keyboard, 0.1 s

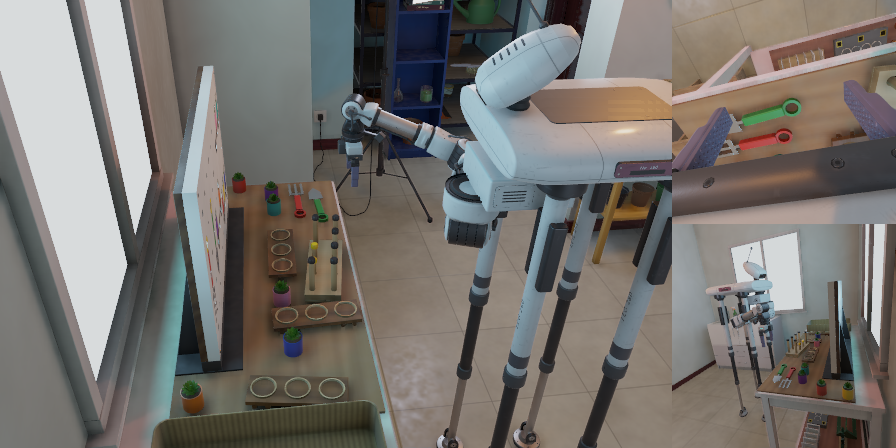R 54 933 1702, 0 100 0, 11 0 -99, 110. Base. Camera 1116, 0 55 83, 100 0 0

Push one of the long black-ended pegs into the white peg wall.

> a2 r5 s7 q3 j1
